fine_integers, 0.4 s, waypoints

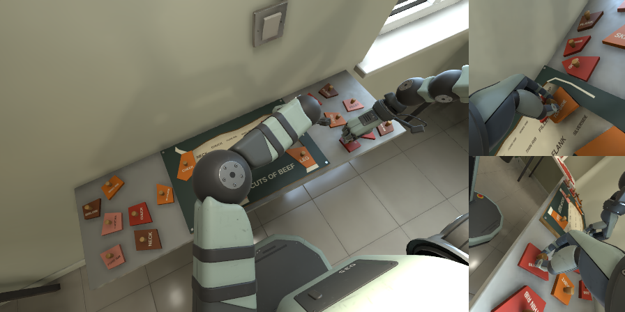R 384 -340 23, 0 0 -100, 17 98 0, 3, tips 12 28 105, 13 51 105, 6 37 60, -9 34 54. L 519 -174 44, -7 -6 -100, -96 27 5, 3, tips 13 -27 105, 13 -50 106, 6 -37 60, -8 -34 54. Base. Camera 231 108 649, 40 -13 -91, -44 -90 -6
38433,-34028,2294,2728,31256,-53,326,1239,2805,10486,1302,5081,10519,566,3703,5997,-872,3392,5351,51860,-17430,4444,18485,-24226,136,340,1263,-2742,10452,1328,-4991,10570,554,-3693,6000,-817,-3369,5362,0,0,0

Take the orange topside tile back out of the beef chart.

38418,-34062,2293,2731,31253,-44,0,1260,3088,10415,1295,4842,10492,561,3695,5977,-872,3393,5340,52071,-17182,4077,18664,-24457,84,0,1335,-2963,10388,1399,-4680,10500,550,-3687,5982,-819,-3370,5352,-9,4,-2
